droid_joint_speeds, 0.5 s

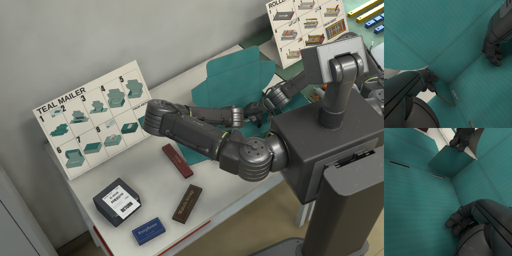R joints 87 25 -128 101 31 -29 72, 474 -16 14, 0 0 -100, 69 72 0, 58, tips 12 5 104, 18 77 105, 3 73 104, -10 75 102, -23 75 92. L joints 92 39 -126 127 32 -69 110, 430 120 75, -3 0 -100, -100 -2 3, 81, tips 13 31 89, 18 -110 90, 3 -101 95, -10 -111 88, -26 -106 69. Torso joints 796. Base. Camera -549 598 1391, 61 -22 -76, -39 -92 -5

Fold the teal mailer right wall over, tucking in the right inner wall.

[0.00, 0.00, 0.00, 0.00, 0.00, 0.00, 0.00, 0.31, 0.000, 0.000, 0.000, 0.000, 0.000, 0.000, 0.000, 0.000, 0.000, 0.000, 0.000, 0.000, 0.000, 0.000, 0.000, -0.14, -0.04, 0.00, 0.03, -0.29, -0.21, 0.22, 0.00, 0.000, 0.000, 0.000, 0.000, 0.000, 0.000, 0.001, -0.016, -0.007, 0.000, 0.000, 0.000, 0.000, 0.000, 0.000, 0.000, 0.000, 0.000, 0.000]
